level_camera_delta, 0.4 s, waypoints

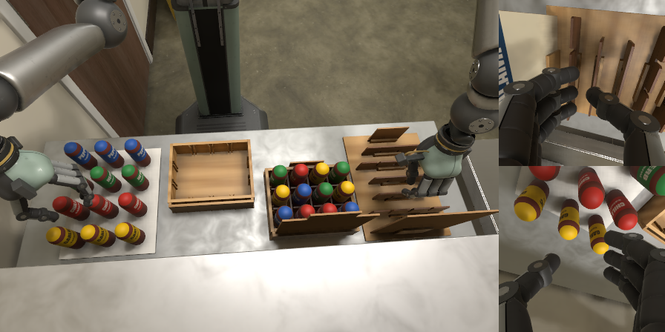R -354 557 153, 19 96 -21, 75 -1 66, 48, tips 0 -33 145, 23 32 146, 0 32 146, -23 32 146. L 394 632 223, 2 97 -22, -8 22 97, 8, tips 0 14 143, 23 -12 146, 0 -12 146, -23 -12 146. Base. Camera 769, 1 92 39, 100 -1 0

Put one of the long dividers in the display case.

R500500500500500500501t500500500i500500501m500500501r500500501 L513524480500500500506t500503502i500497501m500497501r500497501 B500500500
